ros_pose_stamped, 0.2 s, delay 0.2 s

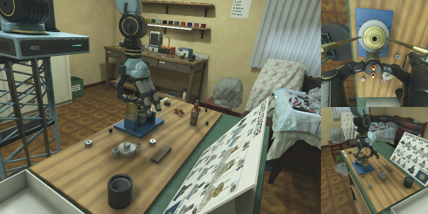R 547 50 138, 3 0 -100, 99 -11 3, 35, tips 0 -33 157, 30 100 175, 0 25 159, -30 95 176. Base. Camera 913 -564 426, -35 86 -38, 91 41 10
pose: {position: {x: 0.5467, y: 0.0497, z: 0.1381}, orientation: {x: 0.743, y: 0.669, z: 0.011, w: 0.012}}
gripper: {position: 0.0348}
thumb: {thumb_x: 0.0000, thumb_y: -0.0335, thumb_z: 0.1575}
index: {index_x: 0.0303, index_y: 0.1002, index_z: 0.1745}
middle: {middle_x: 0.0000, middle_y: 0.0246, middle_z: 0.1593}
ring: {ring_x: -0.0303, ring_y: 0.0950, ring_z: 0.1763}
base: {forward: 0.0000, left: 0.0000, turn_left: 0.000}

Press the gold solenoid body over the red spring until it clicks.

pose: {position: {x: 0.5464, y: 0.0499, z: 0.1405}, orientation: {x: 0.743, y: 0.669, z: 0.010, w: 0.012}}
gripper: {position: 0.0342}
thumb: {thumb_x: 0.0000, thumb_y: -0.0347, thumb_z: 0.1579}
index: {index_x: 0.0303, index_y: 0.0998, index_z: 0.1747}
middle: {middle_x: 0.0000, middle_y: 0.0242, middle_z: 0.1595}
ring: {ring_x: -0.0303, ring_y: 0.0950, ring_z: 0.1756}
